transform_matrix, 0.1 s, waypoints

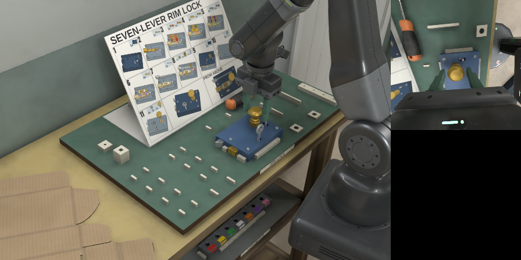R 392 -151 910, -1 -1 -100, -98 20 1, 52. Base. Camera -36 885 1694, 40 -68 -61, -85 -52 2
matrix: -0.200 -0.980 -0.011 0.392 -0.980 0.200 -0.010 -0.151 0.012 0.009 -1.000 0.910; gripper: 0.052
base: 0.000 0.000 0.000

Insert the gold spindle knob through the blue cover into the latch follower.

matrix: -0.200 -0.980 -0.011 0.392 -0.980 0.200 -0.011 -0.150 0.013 0.008 -1.000 0.945
